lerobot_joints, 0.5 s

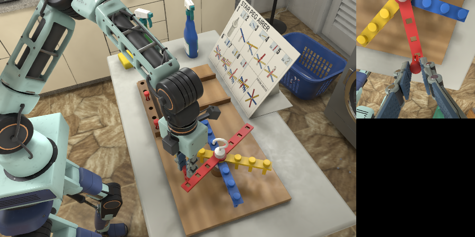R joints -38 50 -82 108 53 74 83, 459 -136 207, -1 1 -100, 58 -81 -1, 19. Torso joints 397. Base. Camera 419 -509 843, 6 65 -76, 98 -18 -8
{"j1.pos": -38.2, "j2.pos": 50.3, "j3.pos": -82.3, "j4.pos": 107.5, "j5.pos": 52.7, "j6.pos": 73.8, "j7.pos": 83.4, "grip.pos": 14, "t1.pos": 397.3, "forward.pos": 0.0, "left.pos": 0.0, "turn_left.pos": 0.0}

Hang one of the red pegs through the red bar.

{"j1.pos": -37.8, "j2.pos": 51.1, "j3.pos": -82.0, "j4.pos": 108.1, "j5.pos": 53.7, "j6.pos": 72.7, "j7.pos": 84.0, "grip.pos": 0, "t1.pos": 397.4, "forward.pos": 0.0, "left.pos": 0.1, "turn_left.pos": 0.0}
